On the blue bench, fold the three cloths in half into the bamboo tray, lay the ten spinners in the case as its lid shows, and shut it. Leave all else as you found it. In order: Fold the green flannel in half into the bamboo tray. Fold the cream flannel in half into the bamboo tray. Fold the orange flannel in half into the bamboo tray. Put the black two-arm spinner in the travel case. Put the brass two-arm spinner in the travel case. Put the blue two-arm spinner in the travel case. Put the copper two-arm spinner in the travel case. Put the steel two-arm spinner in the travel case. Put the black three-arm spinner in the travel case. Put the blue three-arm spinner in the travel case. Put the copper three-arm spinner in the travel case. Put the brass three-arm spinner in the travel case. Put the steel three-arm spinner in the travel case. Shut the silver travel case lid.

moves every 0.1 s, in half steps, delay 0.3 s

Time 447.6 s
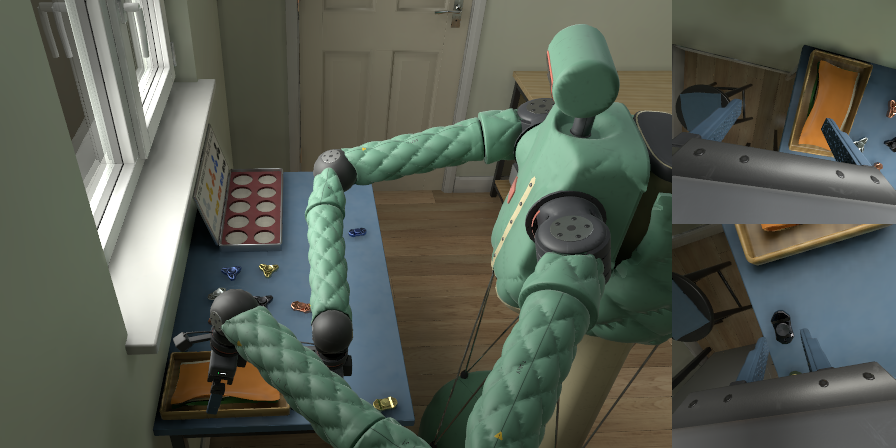C539 R508795454500600500496500600044e512721580 L449755432474597499495500600110e557702349

R502524500
R502516502
hold
hold
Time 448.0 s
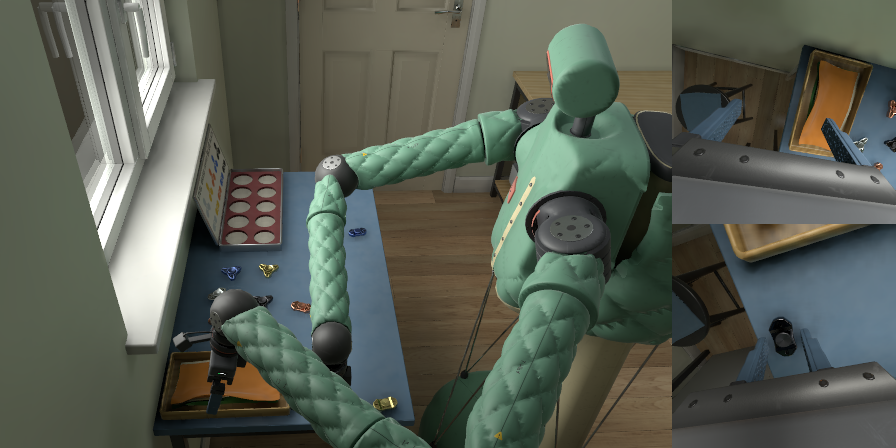C539 R508803454500600500497500600044e513724579 L449755432474597499495500600110e557702349

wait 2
R502498500500500500493
hold
R502496502
hold
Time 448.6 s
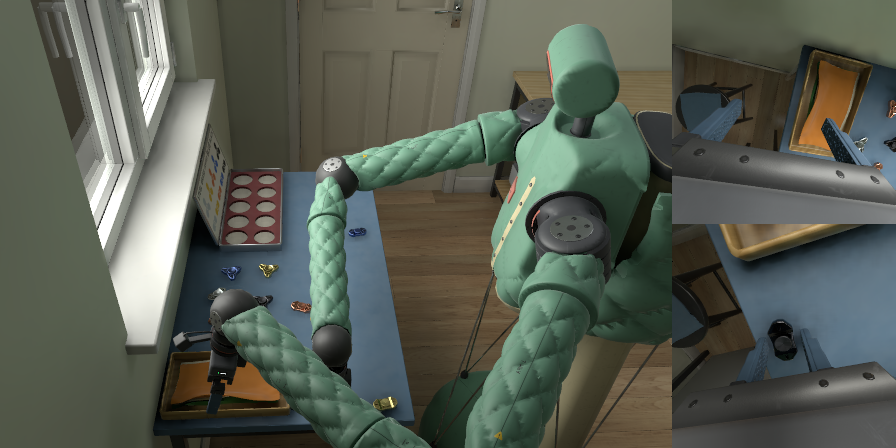C539 R508804454500600500497500600044e513725579 L449755432474597499495500600110e557702349

R502496502500500500492
hold
R502498502500500500490
R502498502500500500490
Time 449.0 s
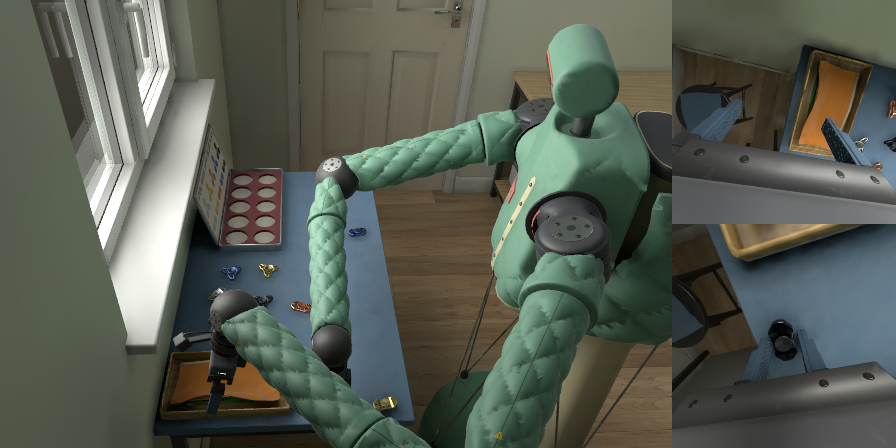C539 R508804454500600500497500600030e513725579 L449755432474597499495500600110e557702349

R502498502500500500490
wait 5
R502492502
R502484502
R502472502
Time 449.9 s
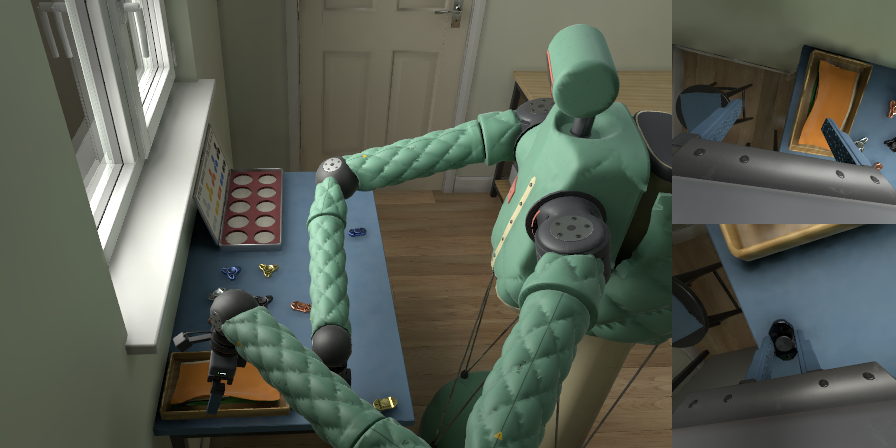C539 R508804454500600500497500600030e513725579 L449755432474597499495500600110e557702349

R502462504
R500454510500504500500
R497452522500506500500
R492454540500510500500e495482530
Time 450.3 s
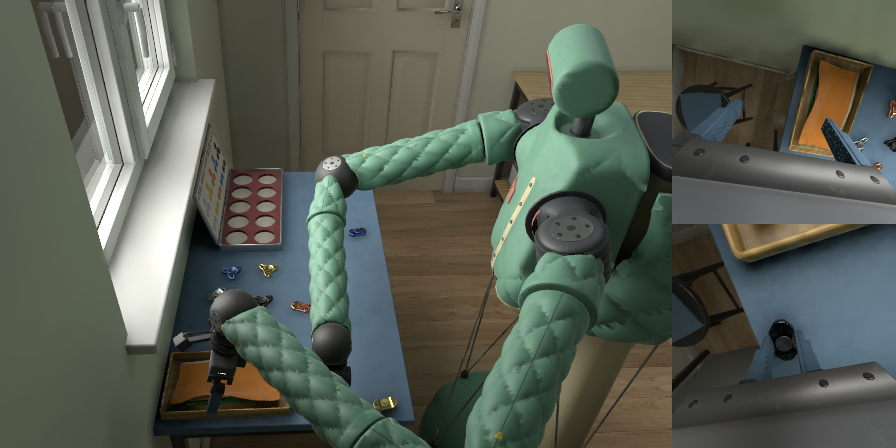C539 R508800454500600500497500600030e513723579 L449755432474597499495500600110e557702349

R488462554500514500500e496482546
R485474571500516500500e498488560
R481484583500516500500e503496570
R479490591500518500500e507502578
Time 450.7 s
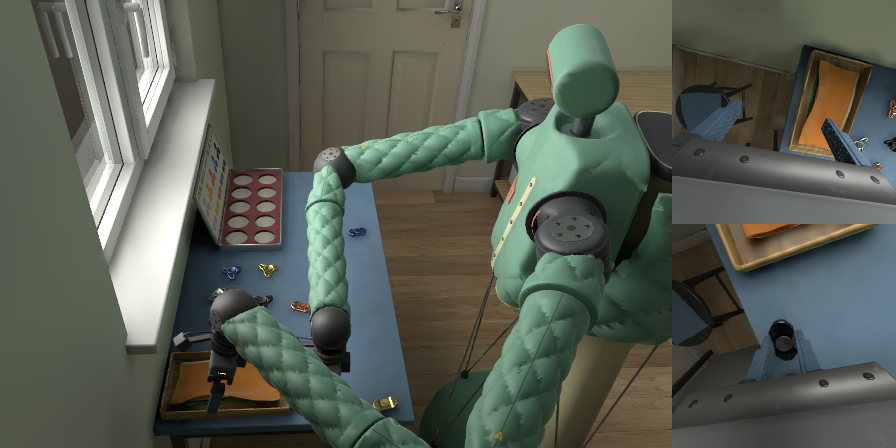C539 R507792459500600500501500600030e512719584 L449755432474597499495500600110e557702349

R479494593500518500500e509498580
R478498597500518500500
R478496597500518500500
R478498597502518500500
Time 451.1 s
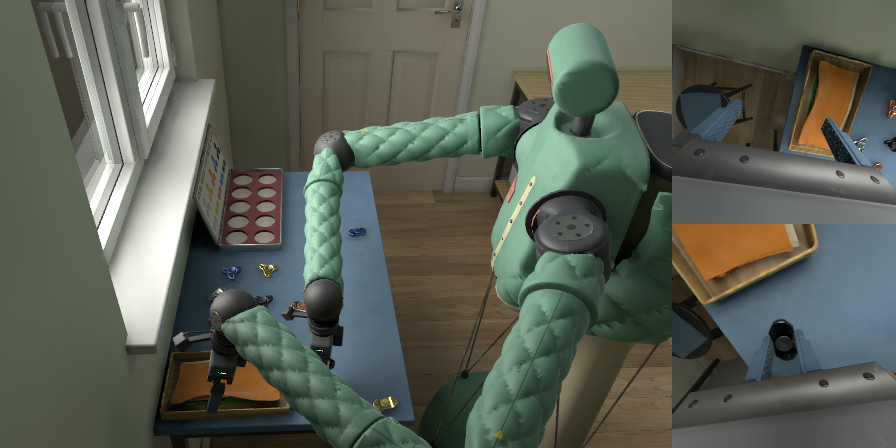C539 R502789478500600500516500599030e513716606 L449755432474597499495500600110e558702349

R478498597502518500500e521498577
R478496597500518500500e523494577
R478496597500518500500e527498577
R478498599500518500500e531502577
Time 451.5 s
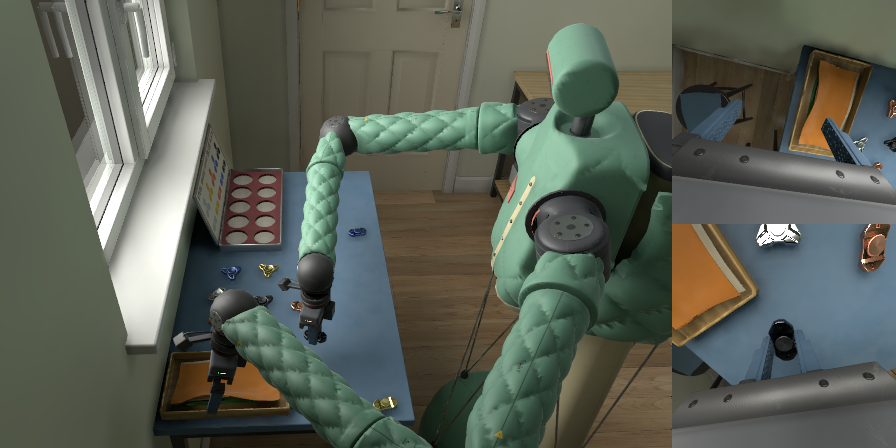C539 R497789499500600500529500596030e517716625 L449755432474597499495500600110e558702349

R478498597500518500500e531496571
R476496599500520500500
R480496595500518500500
R480498595500518500500
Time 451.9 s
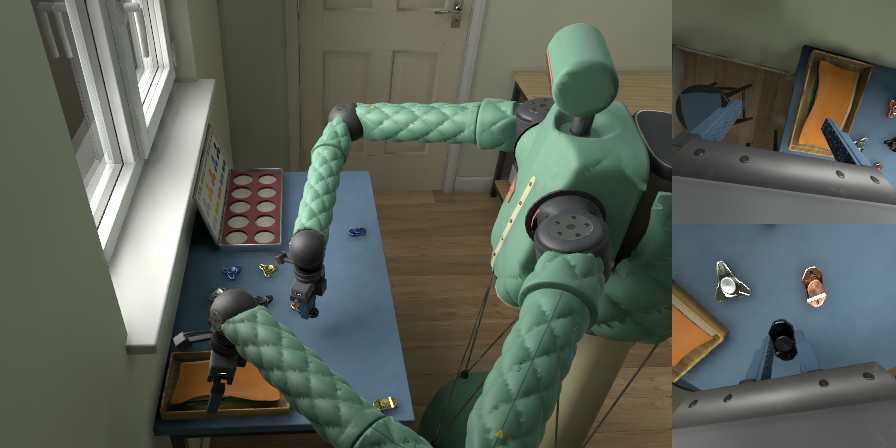C539 R492789517500600500540500592030e522715639 L449755432474597499495500600110e558702349

R476498599502518500500e536494561
R478496597502518500500e536492557
R476496599500518500500e540494559
R478498597500518500500e540496555
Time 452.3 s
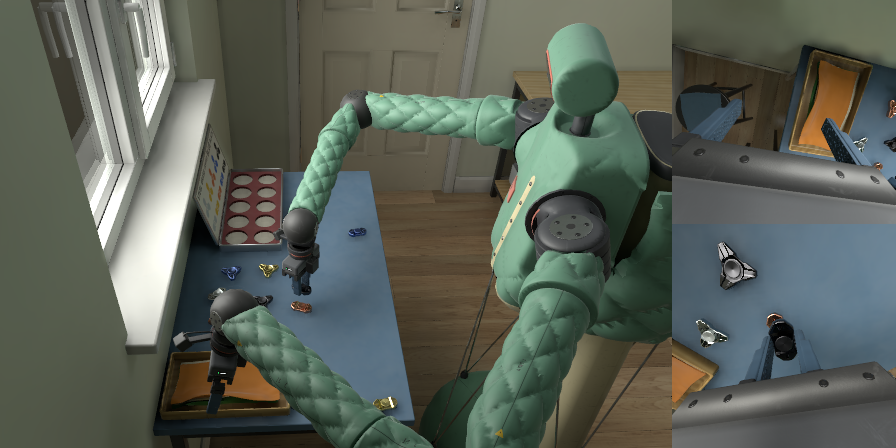C539 R487789541500600499554501584030e533713659 L449755432474597499495500600110e558702348

R478498595500518500500e538496549
R478496597500518500500e538496545
R478496597500518500500e540496545
R478496599500518500500e538494541
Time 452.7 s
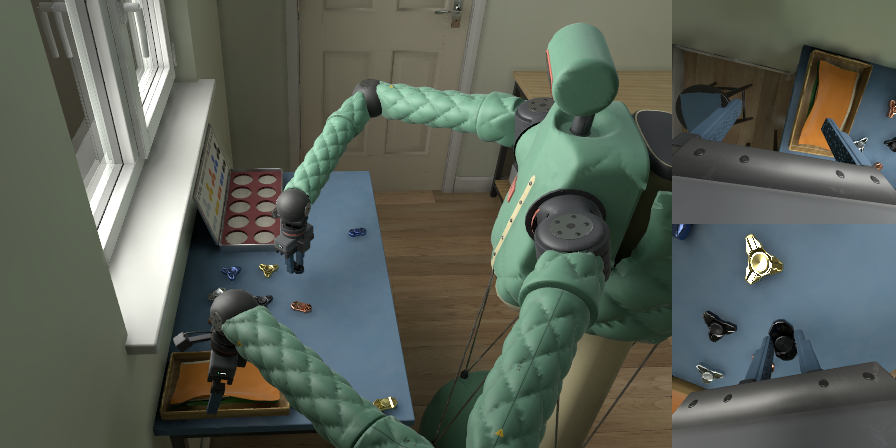C539 R481789562500600500565500576030e543711673 L449755432474597499495500600110e558702348

R478498601502520500500
R478498597502518502500
R478498595500518502500
R478498597500518500500e533496529
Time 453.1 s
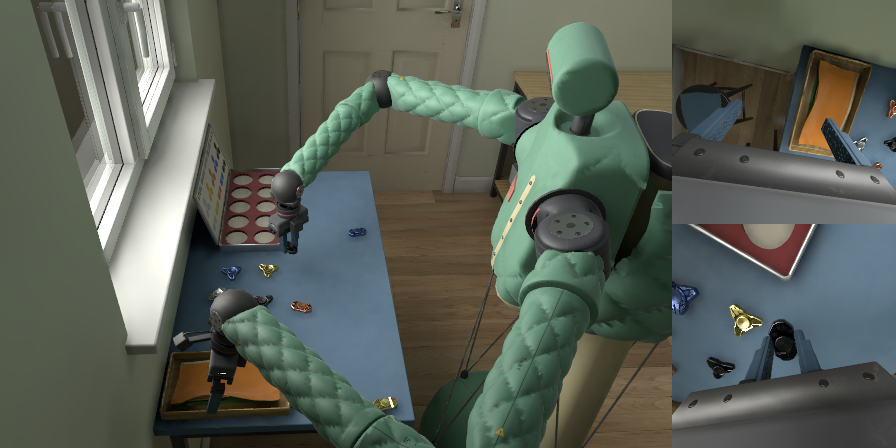C539 R477789580500600500573500568030e550709681 L449755432474597499495500600110e558702348

R480496595500518500500e527494523
R478496597500518500500e529498523
R478498599500518500500e525500519
R478496599500518502500e523498517
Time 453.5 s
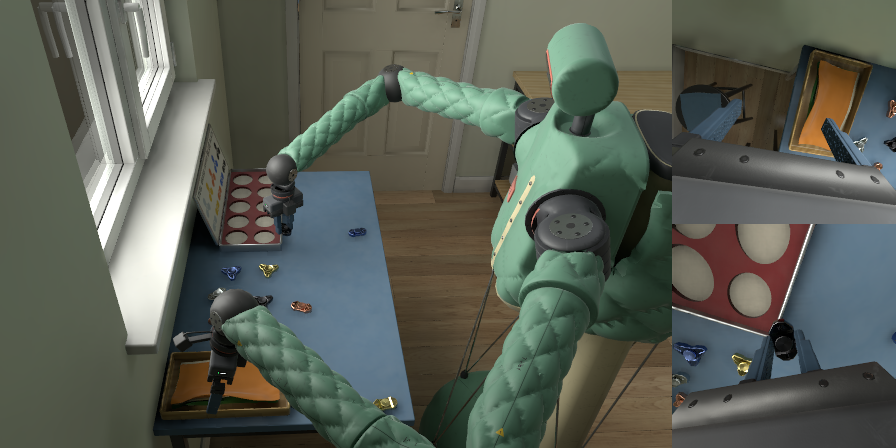C539 R471789603500600500583500556030e561707691 L449755432474597499495500600110e558701348

R478496599500520502500e521498515
R478496595500518500500e514502509
R478498597500518500500e512504508
R478498597502518500500e510504506
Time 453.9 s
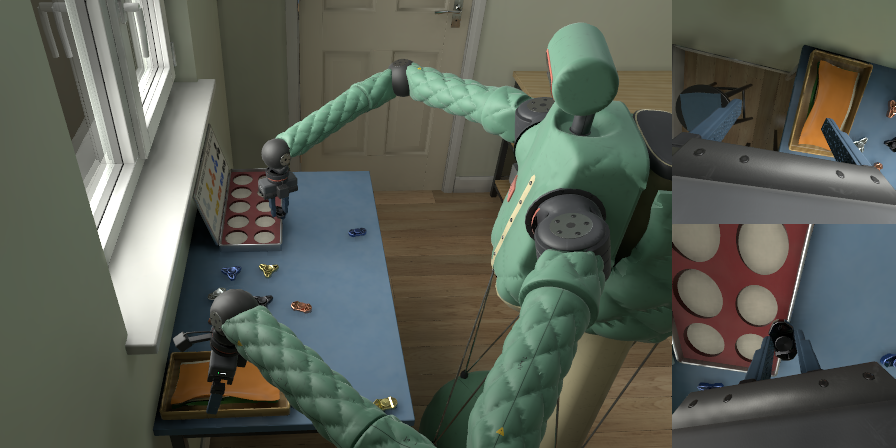C539 R466789625500600500590500544030e569706696 L449755432474597499495500600110e558702348

R478498597502518500500e506498504
R478496597500518500500
R478496599500518502500
R478498595500518502500
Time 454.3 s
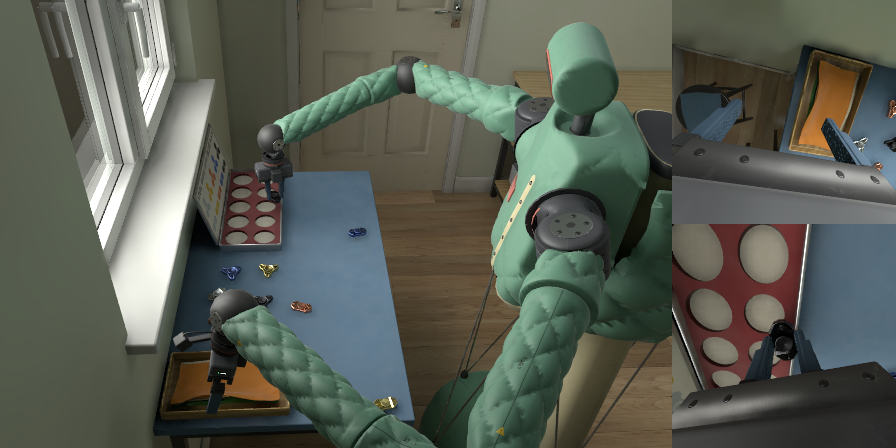C539 R461789643500600500595500533030e572706699 L449755432474597499495500600110e558702348

R479498593500518502500
R481502585502516500500e486502491
R483508577502514500500
R486510557500512500500
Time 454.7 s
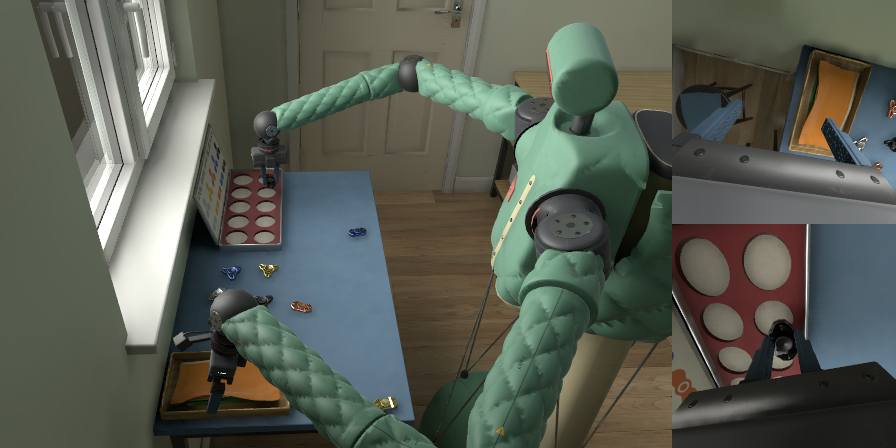C539 R456789664500600500598500519030e575706701 L449755432474597499495500600110e558702348

R492514540500510502500
R495510524
R499504514502502500500
hold
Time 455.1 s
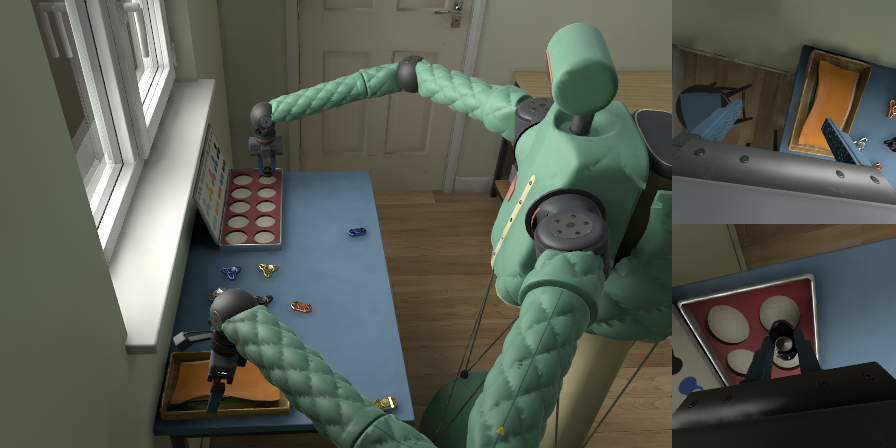C539 R452791680500600500600500509030e575706700 L449755432474597499495500600110e558702348

hold
hold
hold
hold
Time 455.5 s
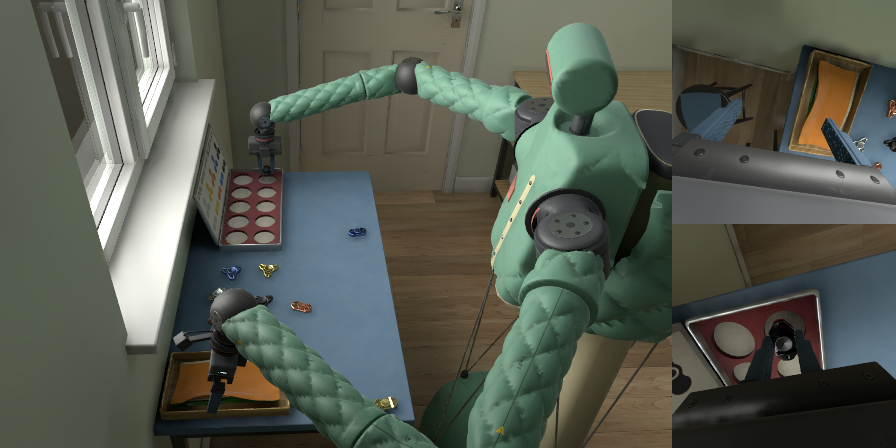C539 R451793684500600500600500506030e574707700 L449755432474597499495500600110e558702348

R502498498
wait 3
R502498500498500500500
R502502500
R502506502
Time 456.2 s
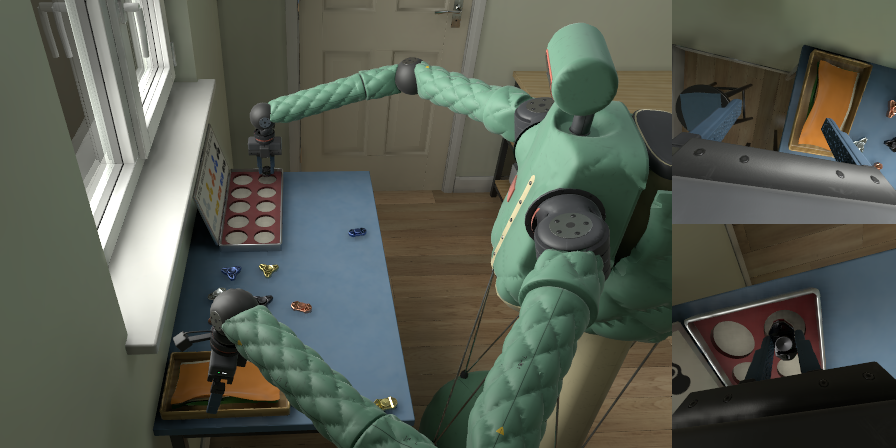C539 R451793683500600501600500506030e574707700 L449755432474597499495500600110e558702348

R504508502
R504508500
R504508500
R502508500
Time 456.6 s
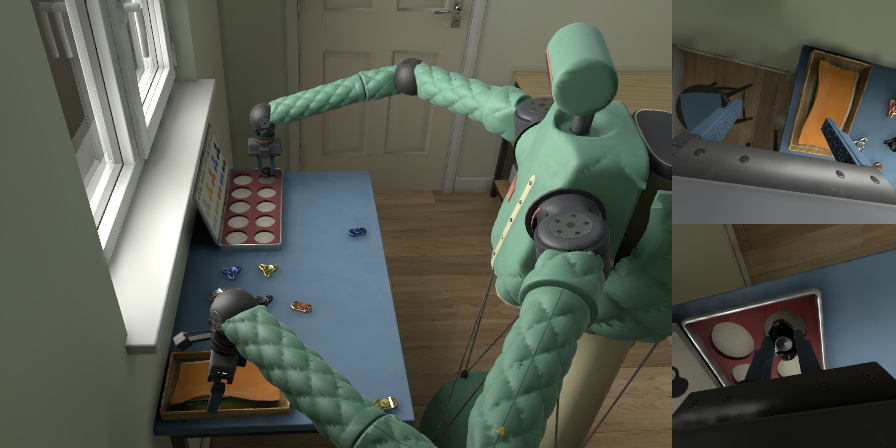C539 R451795683500600500600500506030e574708700 L449755432474597499495500600110e558702348

R502508502
R502508500
R502508500
R502508500
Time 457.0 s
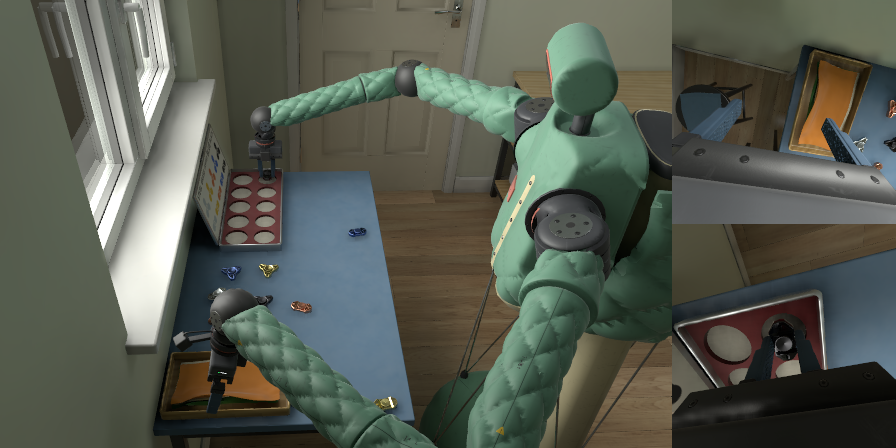C539 R451798683500600500600500506030e574709699 L449755432474597499495500600110e558702348

R502506502
R502506500
R502506500
hold
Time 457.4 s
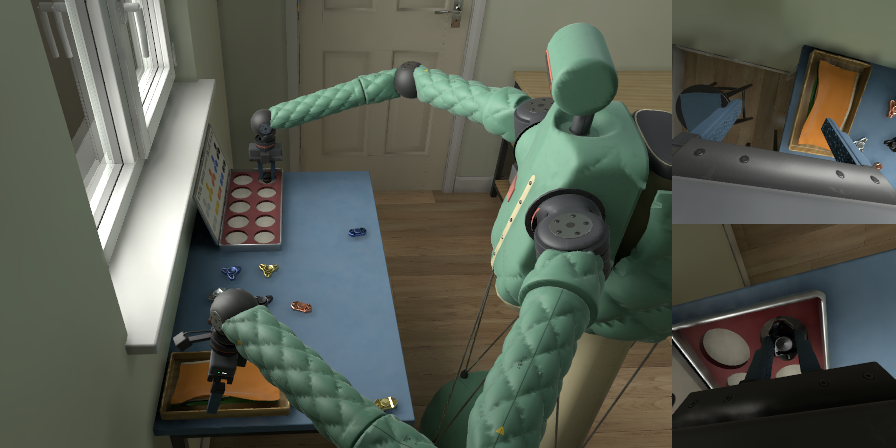C539 R451800684500600500600500506030e574711699 L449755432474597499495500600110e558702348

hold
hold
R502498500500502500510
R502498500500502500506e484500489
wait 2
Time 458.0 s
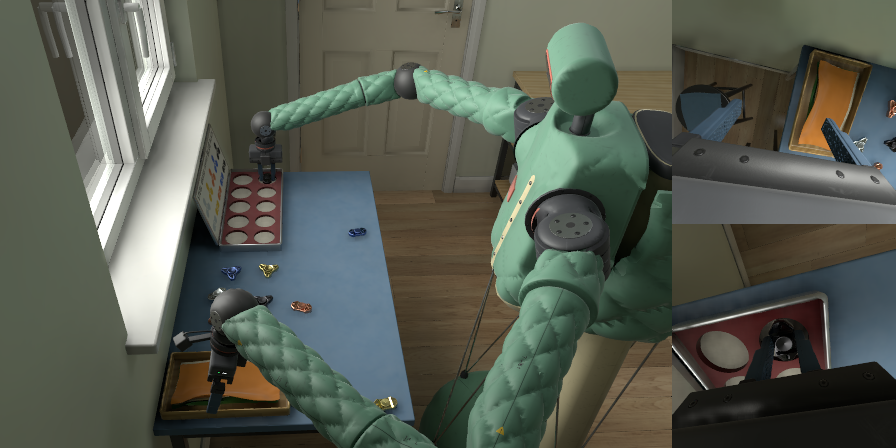C539 R451801684500600500600500506030e573711699 L449755432474597499495500600110e558702348

hold
hold
hold
hold
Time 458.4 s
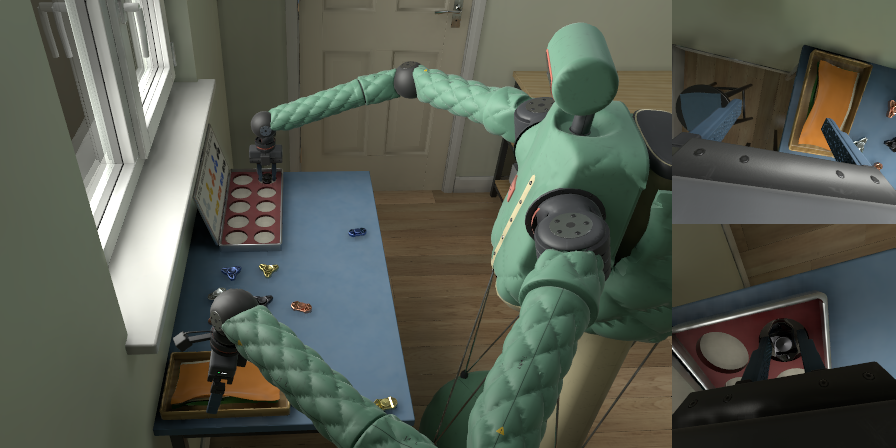C539 R451801684500600500600500505036e573710699 L449755432474597499495500600110e558702348

R502492500
R502484500
R502474500
R504468498
R506462492500496500500
R509458482500494500500
R517462463500490500500
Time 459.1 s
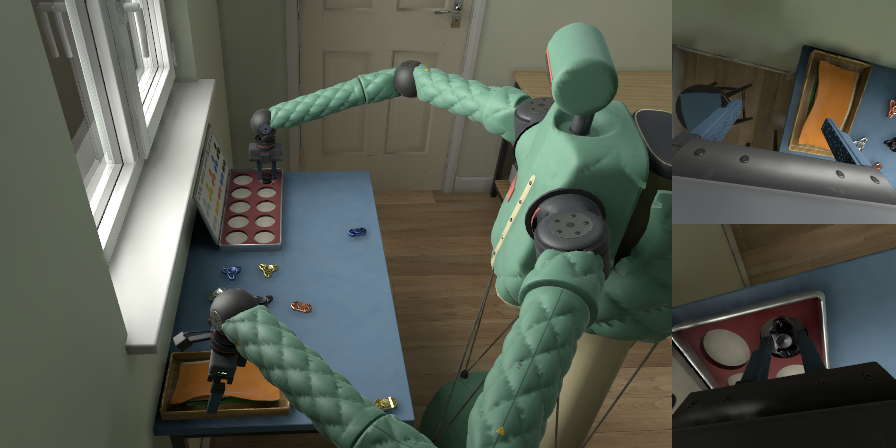C539 R451799683500600500600500505036e574709699 L449755432474597499495500600110e558702348

R522470449500486500500
R530478433500482500500e500494500
R533486423500482500500e496494498
R535494415498480500500e494498496
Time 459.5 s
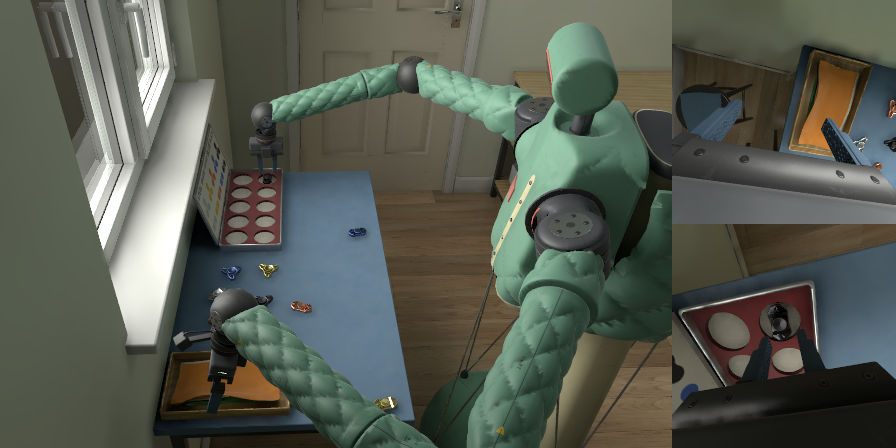C539 R454790678500600500599500511036e576706701 L449755432474597499495500600110e558702348

R537498411498480500500
R539498410500482500500
R539498410500482500503
R539498410498480498500
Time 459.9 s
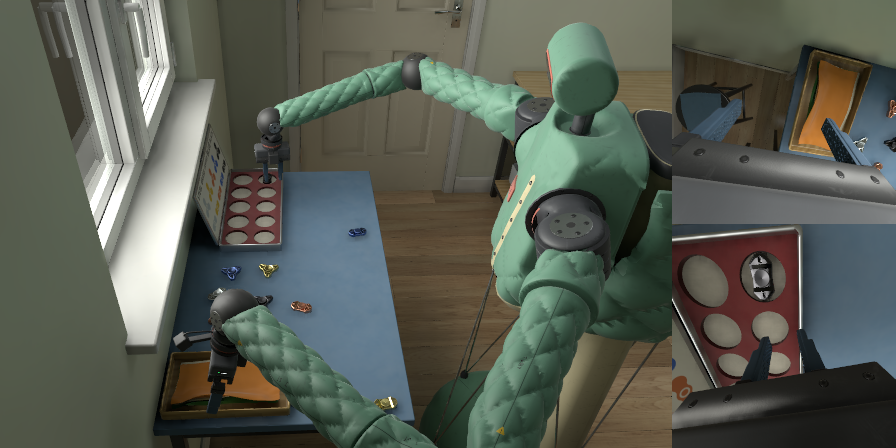C539 R460788661499600500597501525036e578704702 L449755432474597499495500600110e558702348

R537498409498480498500e475506485
R537498411500480500500e475504485
R537496411500480500500e473506483
R539498410500480500500e471510481
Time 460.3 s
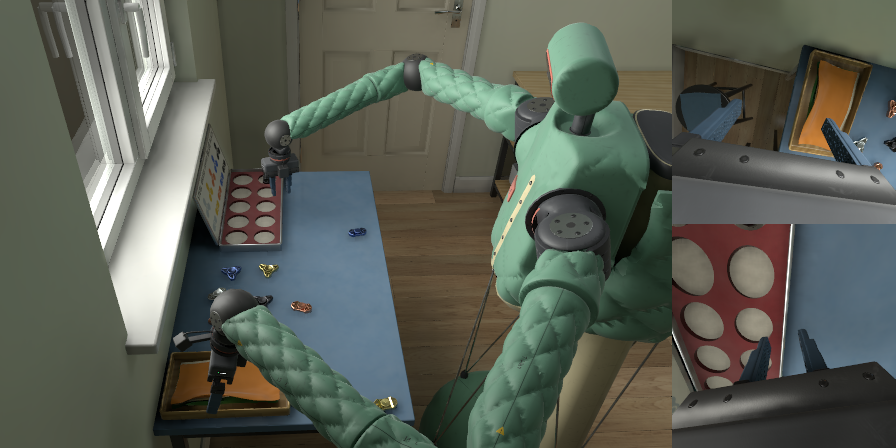C539 R468788641500600499592500539039e577705701 L449755432474597499495500600110e558702348

R539498410500482500500e467512477
R539498410500482500500e465512475
R539498412498480500500e463510473
R539498412498480498500e461510471
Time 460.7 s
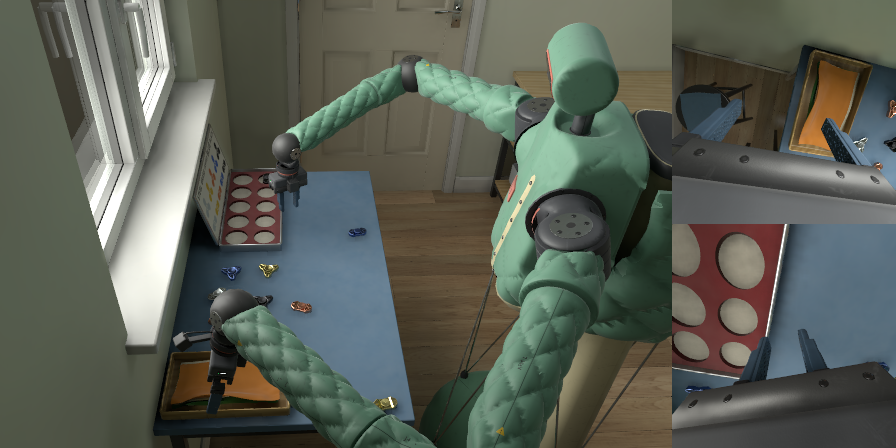C539 R476788621499600500585501552039e572706699 L449755432474597499495500600110e558702348

R539498410500480498500e457512468
R537498411500480500500e457516466
R539498412498482500500e457514464
R539496412498482500500e454514460
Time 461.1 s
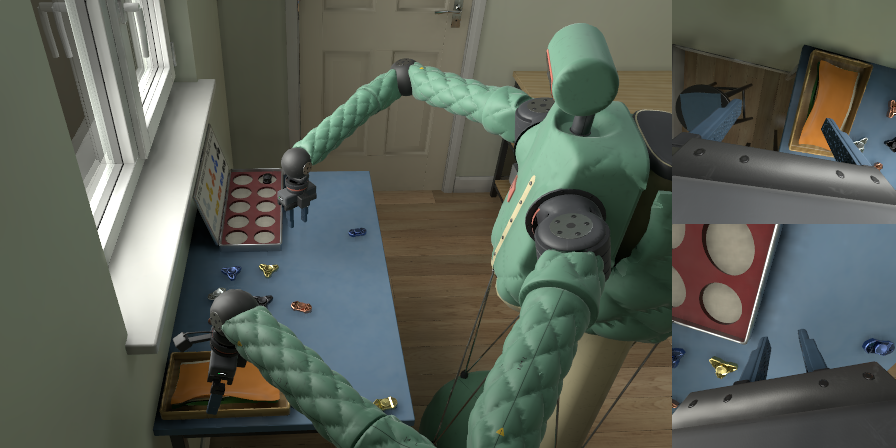C539 R483788604500600500578500562039e567707696 L449755432474597499495500600110e558702348

R537498413500480500503e450512456
R539498410500480500500e448514452
R537496413500482500500e450514452
R539498408500480500500e448518446
